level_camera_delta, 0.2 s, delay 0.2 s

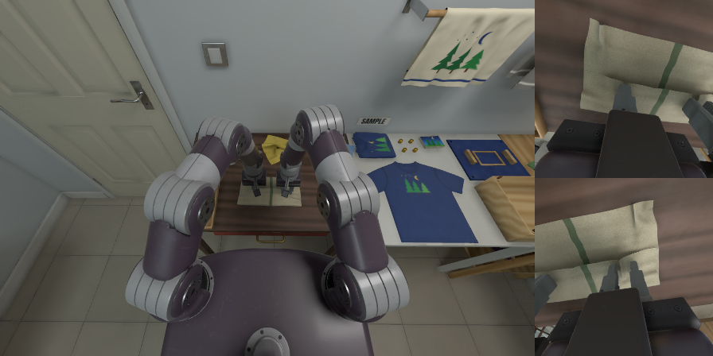R 84 801 446, 1 100 0, 100 -1 -2, 23. L -52 801 452, 0 100 2, 100 0 -1, 0. Base. Head 0 57. Camera 1616, 0 84 54, 100 0 0

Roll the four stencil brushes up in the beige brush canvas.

R497474491500500500498 L501473491500500501515 B500500500
